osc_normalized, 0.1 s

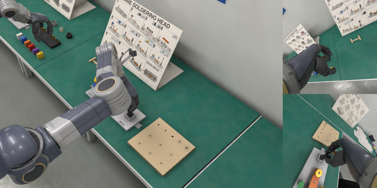R 545 -106 96, 0 0 -100, -9 -100 0, 18, tips 15 30 125, 24 63 126, 6 63 125, -10 43 56, -22 41 51. L 481 399 192, 0 -1 -100, -97 -26 1, 48, tips 15 -15 124, 24 -78 125, 6 -78 125, -10 -40 66, -21 -39 60. Base. Camera 10 -756 1097, 45 49 -74, 73 -68 0

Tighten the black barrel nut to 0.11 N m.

[0.000, 0.000, 0.000, 0.000, 0.000, 0.000, 0.69, -0.012, -0.063, 0.013, 0.009, 0.038, 0.009, 0.000, 0.029, 0.007, 0.000, 0.000, 0.000, 0.000, 0.000, 0.000, 0.000, 0.000, 0.000, 0.000, 0.000, 0.000, -0.02, 0.000, 0.000, 0.000, 0.000, 0.000, 0.000, 0.000, 0.000, 0.000, 0.000, 0.000, 0.000, 0.000, 0.000, 0.000, 0.000, 0.000, 0.000]
